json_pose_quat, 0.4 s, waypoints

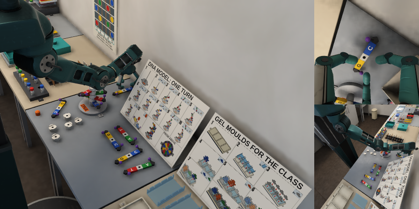R 574 273 42, 0 -1 -100, 1 -100 1, 46, tips 0 -32 136, 27 16 137, -27 16 136. Base. Camera -139 -939 1016, 48 63 -61, 83 -56 8
{"arm": {"position": [0.574, 0.273, 0.042], "rotation": [0.003, 1.000, 0.003, -0.001], "gripper": 0.046, "thumb": [0.000, -0.032, 0.136], "index": [0.027, 0.016, 0.137], "middle": [-0.027, 0.016, 0.136]}, "base": [0.000, 0.000, 0.000]}

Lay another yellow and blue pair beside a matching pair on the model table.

{"arm": {"position": [0.575, 0.274, 0.009], "rotation": [0.000, 1.000, 0.001, 0.000], "thumb": [0.000, -0.031, 0.136], "index": [0.026, 0.015, 0.137], "middle": [-0.027, 0.015, 0.136]}}
